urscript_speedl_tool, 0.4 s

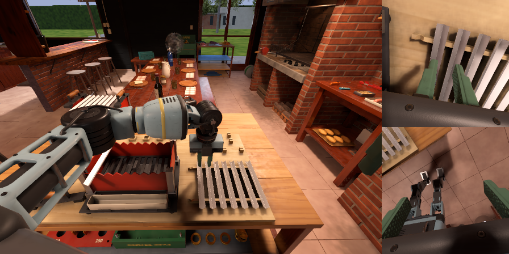R 338 191 154, 0 100 0, 96 0 -29, 110. L 51 447 415, 0 100 0, 100 0 1, 24. Base. Head 17 34. Camera 525, 0 56 83, 100 0 0

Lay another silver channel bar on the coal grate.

speedl(in_tool([0.000, 0.000, 0.000, 0.00, 0.00, 0.00]), a=5) # right
rq_move(0) # right
speedl(in_tool([-0.042, -0.015, 0.028, 0.00, 0.00, 0.00]), a=5) # left
rq_move(199) # left
set_base([0.000, 0.000, 0.000])
set_head([0.00, 0.00])
